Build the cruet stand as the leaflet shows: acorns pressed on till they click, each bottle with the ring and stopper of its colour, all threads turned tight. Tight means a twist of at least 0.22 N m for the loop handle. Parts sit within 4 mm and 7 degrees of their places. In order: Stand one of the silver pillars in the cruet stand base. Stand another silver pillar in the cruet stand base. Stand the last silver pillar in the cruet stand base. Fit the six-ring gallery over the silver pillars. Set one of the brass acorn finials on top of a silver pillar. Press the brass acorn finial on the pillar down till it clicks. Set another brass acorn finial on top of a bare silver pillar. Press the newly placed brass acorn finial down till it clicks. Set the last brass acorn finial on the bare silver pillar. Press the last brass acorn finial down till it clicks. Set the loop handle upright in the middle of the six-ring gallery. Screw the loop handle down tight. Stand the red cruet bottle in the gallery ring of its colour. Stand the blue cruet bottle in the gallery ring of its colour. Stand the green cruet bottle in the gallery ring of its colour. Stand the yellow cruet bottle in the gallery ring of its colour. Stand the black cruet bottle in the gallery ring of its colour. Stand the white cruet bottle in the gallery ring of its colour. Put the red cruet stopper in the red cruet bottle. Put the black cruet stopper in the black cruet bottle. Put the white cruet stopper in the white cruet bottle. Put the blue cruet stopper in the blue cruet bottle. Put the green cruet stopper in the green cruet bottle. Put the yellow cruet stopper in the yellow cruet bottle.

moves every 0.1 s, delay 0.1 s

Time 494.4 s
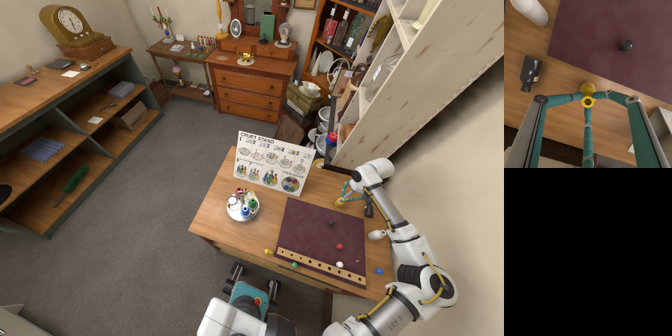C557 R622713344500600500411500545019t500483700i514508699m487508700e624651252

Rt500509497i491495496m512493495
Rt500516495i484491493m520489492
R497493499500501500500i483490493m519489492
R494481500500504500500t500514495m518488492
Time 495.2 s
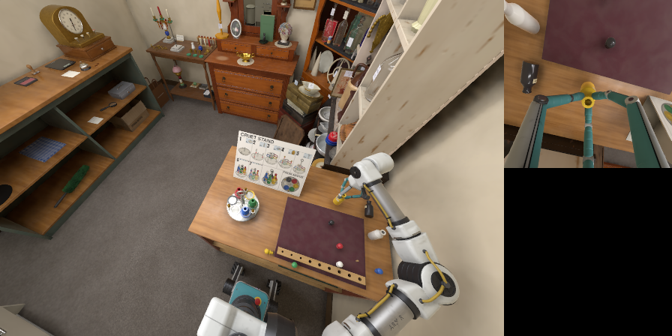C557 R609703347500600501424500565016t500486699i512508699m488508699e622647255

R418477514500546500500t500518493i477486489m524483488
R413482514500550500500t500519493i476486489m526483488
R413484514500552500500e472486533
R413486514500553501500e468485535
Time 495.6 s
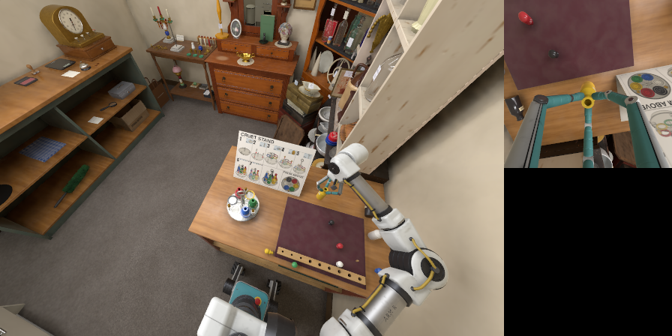C557 R582697351501600500471500596015t500486698i512507698m488507699e614642265

R413487515500553501500e464484536
R413487515500551501500e460485536
R418488514500546500500e459486533
R428489512501538500500e462487528
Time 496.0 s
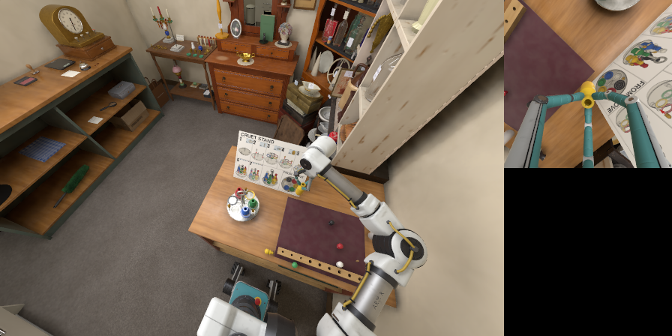C557 R554693356501600500527500596015t500486698i512507698m488507699e602636277

R444491508501528500500
R461494505501518501500
R477495503500510501500
hold
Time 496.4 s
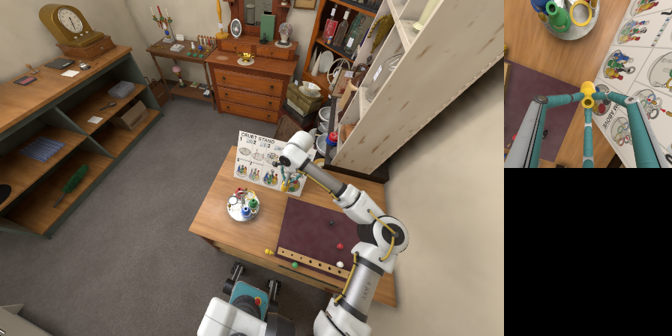C557 R542692358500600500546500589015t500486698i512507698m488507699e593633283

R495498500500502500500
hold
hold
hold
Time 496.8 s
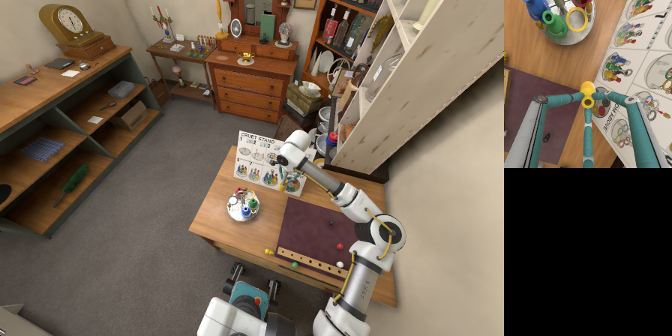C557 R541692358500600500548500588015t500486698i512507698m488507699e593633283

R489493497500504500500
R476489495500510500500m525482487
R455486491500521500500
R439487488500530500500
R429490486500537500500e463483515
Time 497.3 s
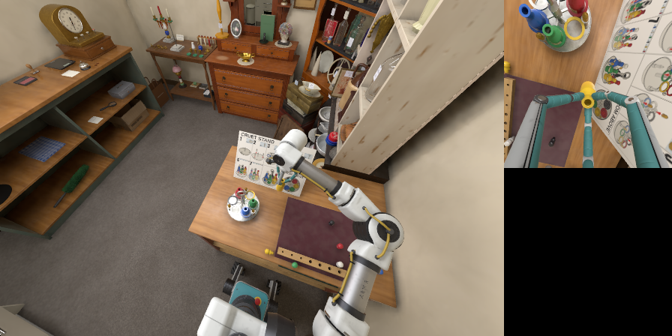C557 R532689357500600500560500580015t500486698i512507698m488507699e587630286

R425492486500540500500e459481514
R427496486500539500500
R432499487501536500500
R446504489501528500500
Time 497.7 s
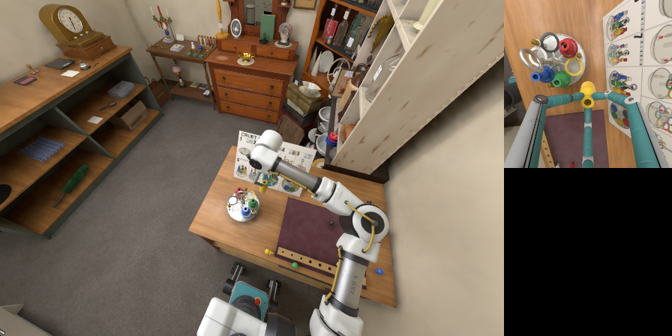C557 R509687352501600500588500547015t500486698i512507698m488507699e573624290

R461507492500519500500
R478511495500511501500
R490512498
R497509499
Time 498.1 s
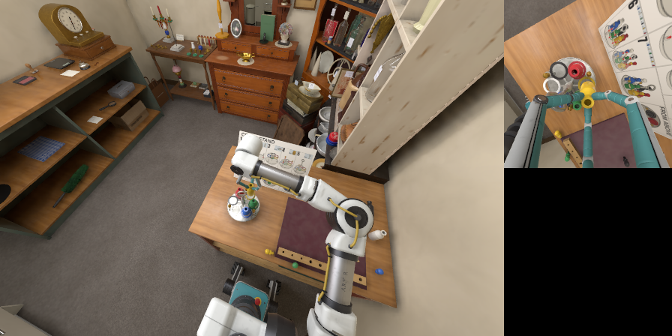C557 R497689350500600500596500527015t500486698i512507698m488507699e568624292

hold
R499501499i477485489m525483488
hold
hold
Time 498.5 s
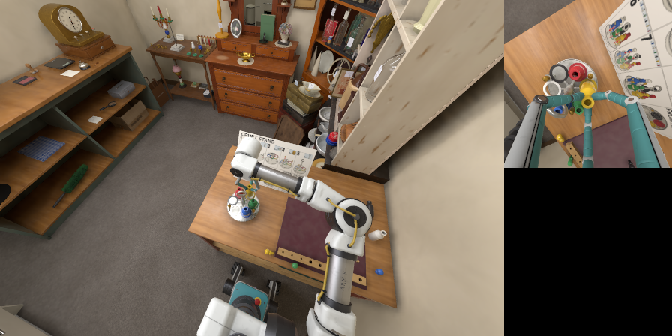C557 R497692349500600500597500526015t500486699i512507698m488507699e568624292

hold
R499502499499500498500
R499506499498500497500
R499511499
R499515499
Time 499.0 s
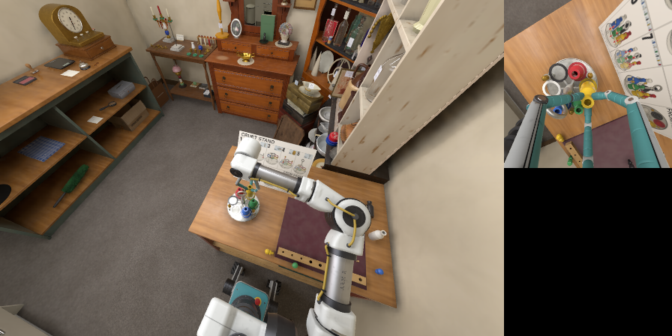C557 R497694349502600498597498526015t500486699i512507698m488507699e567625293

R499521499
R499525499e503512503
R498527500e501513504
R499523500e501510503
